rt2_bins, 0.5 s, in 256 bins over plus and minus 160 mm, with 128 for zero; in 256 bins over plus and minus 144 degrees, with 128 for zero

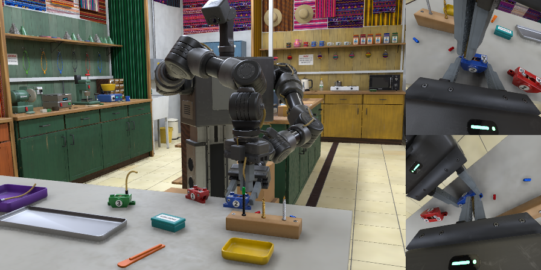R 668 -257 54, 0 0 -100, 93 38 0, 7. L 649 -266 18, 63 -66 -41, -72 -70 0, 54. Camera 1556 -757 347, -91 39 -15, 40 92 -2

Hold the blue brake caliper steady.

0 125 127 128 128 128 128 255 128 128 128 128 128 128 152
